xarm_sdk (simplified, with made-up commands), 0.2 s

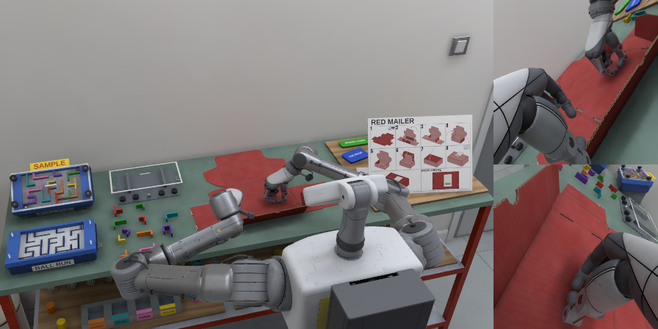R 717 -47 6, 0 0 -100, 13 99 0, 0, tips 18 40 122, 19 60 123, 7 47 80, -11 44 71. L 595 142 90, 27 -6 -96, -86 43 -27, 16, tips 16 -28 122, 17 -74 124, 7 -46 80, -11 -44 71. Base. Camera -761 495 1274, 79 -23 -57, -27 -96 1
right.set_servo_cartesian([717.4, -47.3, 5.7, 179.7, 0.1, 172.6])
right.set_gripper_position(0)
right.move_thumb(17.9, 40.0, 122.1)
right.move_index(19.4, 59.8, 122.8)
right.move_middle(6.8, 46.7, 80.3)
right.move_ring(-11.3, 43.7, 71.3)
left.set_servo_cartesian([594.8, 141.9, 90.4, -164.4, 3.6, -115.8])
left.set_gripper_position(134)
left.move_thumb(15.9, -27.6, 121.9)
left.move_index(17.4, -73.9, 123.6)
left.move_middle(6.6, -46.4, 80.1)
left.move_ring(-11.2, -43.5, 70.9)
base.move(0.0, 0.0, 0.0)

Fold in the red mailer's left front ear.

right.set_servo_cartesian([715.2, -47.8, -11.2, 179.9, -0.2, 172.6])
right.move_thumb(18.9, 44.0, 122.1)
right.move_index(19.7, 56.5, 123.8)
right.move_middle(6.6, 46.8, 80.5)
right.move_ring(-11.3, 43.7, 71.4)
left.set_servo_cartesian([584.3, 176.7, 67.4, -163.2, 3.9, -111.5])
left.set_gripper_position(132)
left.move_thumb(15.6, -28.3, 121.8)
left.move_index(17.3, -72.9, 123.3)
left.move_middle(6.6, -46.6, 80.3)
left.move_ring(-10.7, -43.0, 70.9)
base.move(-0.1, 0.0, 0.0)
